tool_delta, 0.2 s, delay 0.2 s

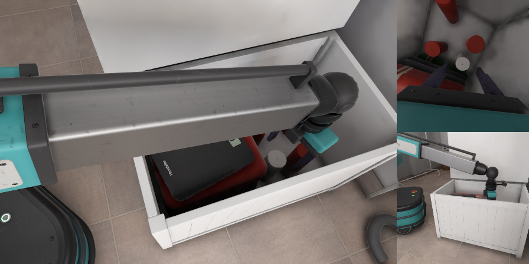R 268 659 286, 0 100 0, 56 0 -83, 88. Camera 897, 5 89 45, 100 -6 0

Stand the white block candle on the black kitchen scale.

R499499518
